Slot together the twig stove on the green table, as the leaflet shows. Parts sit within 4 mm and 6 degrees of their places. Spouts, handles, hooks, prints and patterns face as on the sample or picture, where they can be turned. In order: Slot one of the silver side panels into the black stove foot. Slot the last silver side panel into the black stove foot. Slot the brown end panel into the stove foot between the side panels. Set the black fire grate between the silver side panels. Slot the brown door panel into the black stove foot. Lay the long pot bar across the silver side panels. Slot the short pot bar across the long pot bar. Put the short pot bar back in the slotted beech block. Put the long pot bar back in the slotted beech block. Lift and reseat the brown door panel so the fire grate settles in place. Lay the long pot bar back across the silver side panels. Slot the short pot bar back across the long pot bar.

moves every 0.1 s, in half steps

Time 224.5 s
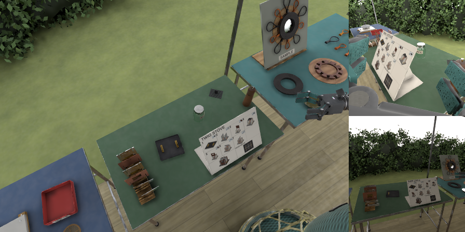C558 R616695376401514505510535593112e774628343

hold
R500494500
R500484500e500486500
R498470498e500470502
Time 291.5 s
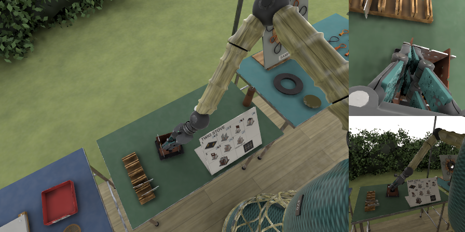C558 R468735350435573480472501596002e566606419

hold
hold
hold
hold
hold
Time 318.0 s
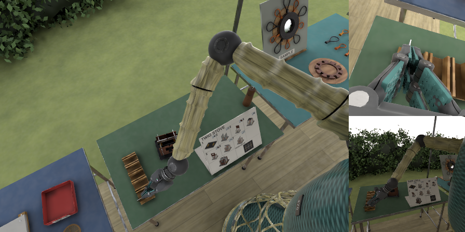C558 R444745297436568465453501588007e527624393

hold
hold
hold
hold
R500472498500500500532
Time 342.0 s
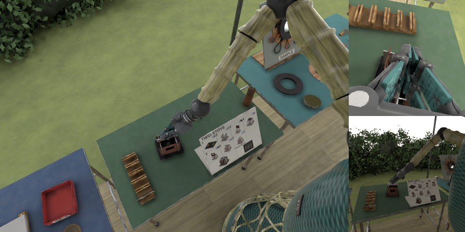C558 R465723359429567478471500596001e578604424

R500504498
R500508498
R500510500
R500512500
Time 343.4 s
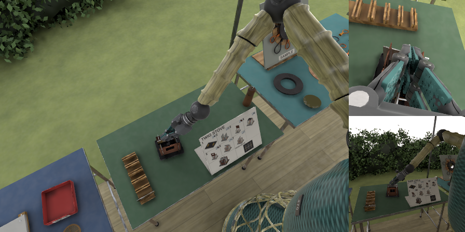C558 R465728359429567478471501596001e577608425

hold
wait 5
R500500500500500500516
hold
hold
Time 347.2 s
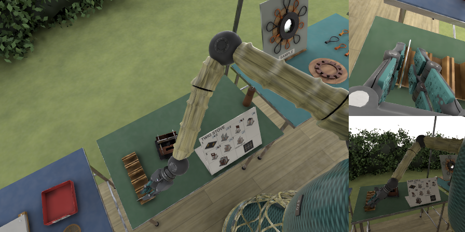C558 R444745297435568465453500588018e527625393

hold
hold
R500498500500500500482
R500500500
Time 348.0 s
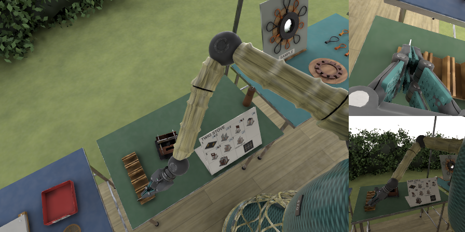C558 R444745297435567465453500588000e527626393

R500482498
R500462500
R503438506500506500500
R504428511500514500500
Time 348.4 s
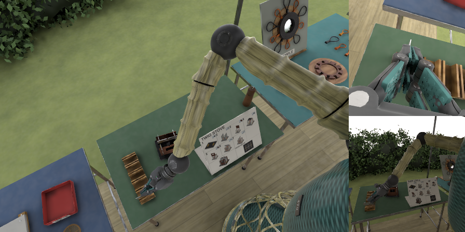C558 R444736297434567467456500590000e528619394

R506436519500526500500
R509454527500534500500e507454497
R512466532500538500500e506468497
R513472536500540500500
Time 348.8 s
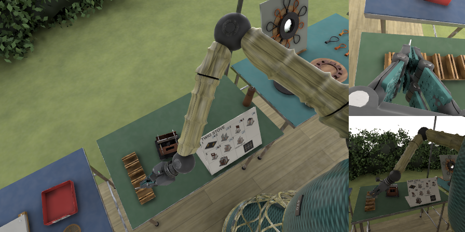C558 R446726304428567484479501598000e531609393

R514476540502540500500
R516480542502540500500
R518484541500538500500
R516486542500538500500
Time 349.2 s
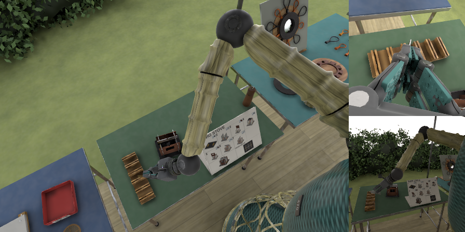C558 R450722313426567505507501600000e532607394

R516486542500540500500
R516488542502540500500
R518490543502540500500
R518490543500540500500e495498493
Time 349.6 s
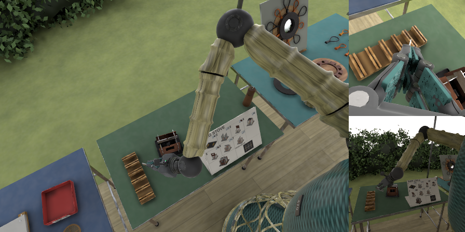C558 R453719322431567526535500594000e532607394

R519492545500540500500
R516492544502538500500
R516494544502538500500
R516494544500540500500
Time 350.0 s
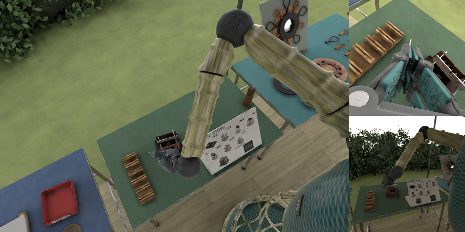C558 R457717332441567544560500580000e532607394

R519494545500540500500
R518492543500540500500
R518494543502540500500
R518494543502540500500
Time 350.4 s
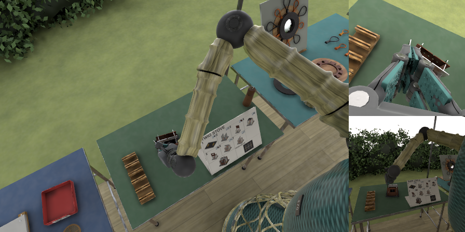C558 R461715341456567559580500560000e532608395

R519496545500538500500
R519496545500538500500
R522498553502536500500
R525504554502532500500
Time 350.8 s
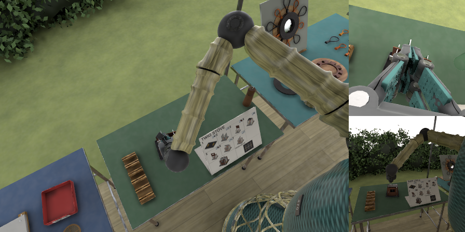C558 R465715352473567569593500536000e534610397

R518518539500520500500
R508528519
R501522504
hold
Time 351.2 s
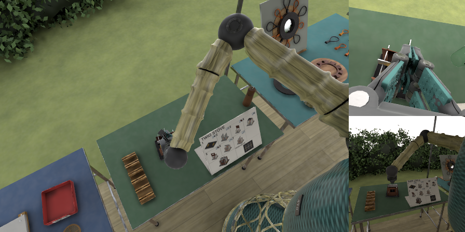C558 R467719356477567571595500530000e535614399

hold
hold
R500500500
R500504500
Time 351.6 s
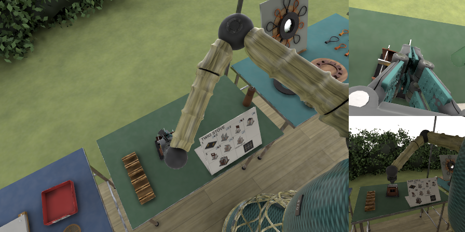C558 R467719356477567570595501531000e535614399

R502508500500502500500
R502510500
R500510498
R500512498
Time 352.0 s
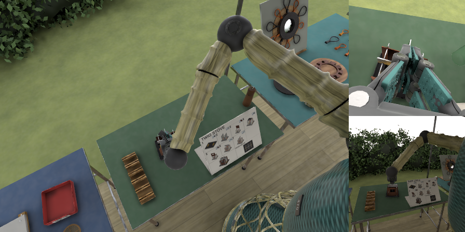C558 R467722356478567571596501530000e534615399

R500512500
R500510500
R500510500
R502510498
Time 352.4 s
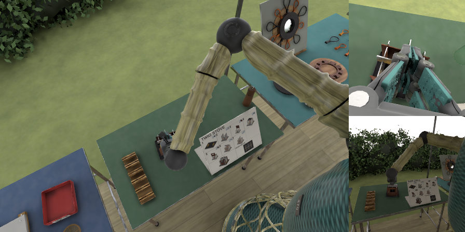C558 R467724356478567571596501530000e534617398

R502512498
R500512500
R500510500
R500510498
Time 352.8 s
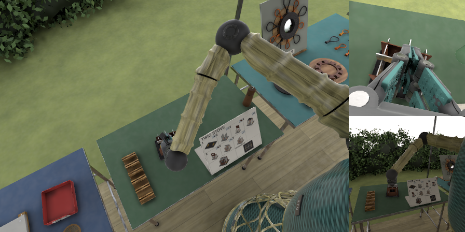C558 R467727356478567571596501530000e533618398

R500510498
hold
hold
hold
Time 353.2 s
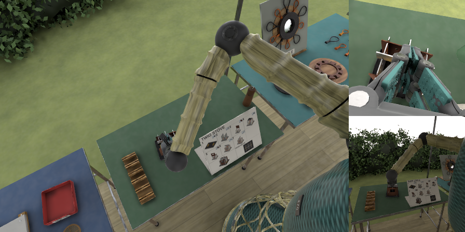C558 R467727356478567571595501530000e533619398

R500502500500500500516
hold
hold
hold
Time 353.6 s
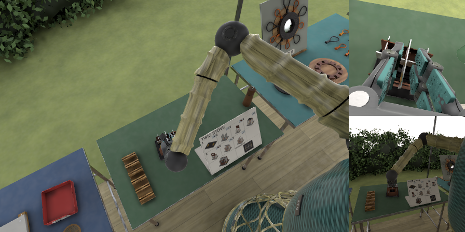C558 R467728356478567571595501530022e533620398

hold
hold
R500470500500500500540
R502438498500500500540
R502410491500500500540
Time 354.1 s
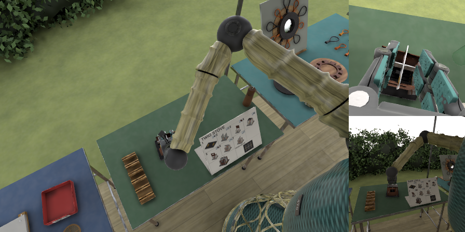C558 R467719355478567570595501530048e534615399

R505402485500500500534
R505414483
R503438485
R502468491
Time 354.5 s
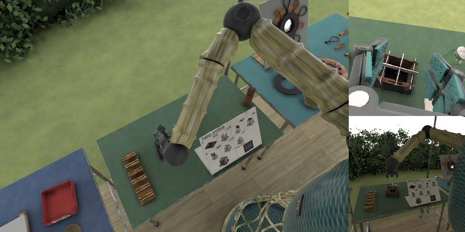C558 R468703352477567570595501530070e538604399

hold
R500500500
hold
hold
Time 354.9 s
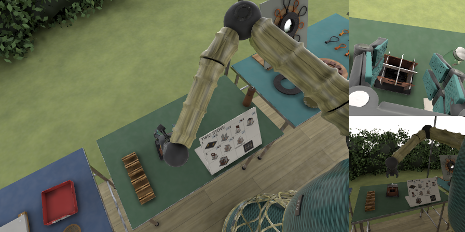C558 R468703352478567571595501530070e538604399

hold
R500500498
hold
hold
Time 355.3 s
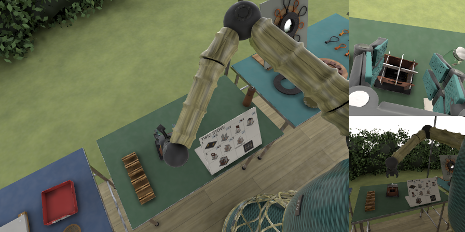C558 R468703352478567571595501530070e538604399

hold
hold
hold
hold
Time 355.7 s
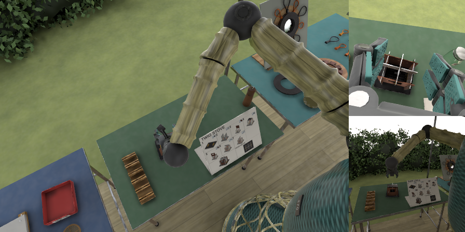C558 R468703352478567571595501530070e538604399

done
